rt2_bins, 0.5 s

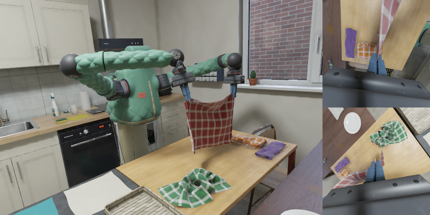R 809 -196 514, 34 0 -94, -41 -90 -15, 3. L 813 190 461, 0 -6 -100, -100 -1 0, 2. Base. Camera 1498 -898 707, -77 60 -23, 63 78 -8

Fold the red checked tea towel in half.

0 129 128 115 137 129 101 243 129 132 133 139 129 127 254 128 128 128
